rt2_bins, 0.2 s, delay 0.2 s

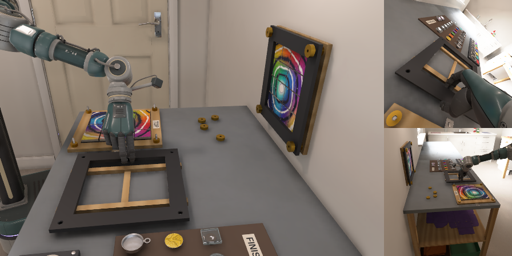R 324 -793 24, 1 0 -100, -34 -94 0, 31, tips 15 24 124, 24 70 125, 6 70 125, -10 41 57, -21 41 52. Base. Camera 161 -1466 452, 41 79 -46, 89 -46 2

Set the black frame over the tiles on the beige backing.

0 128 128 143 123 129 130 211 128 128 128 128 128 128 128 128 128 128 128 128 128 128 128 128 128 128
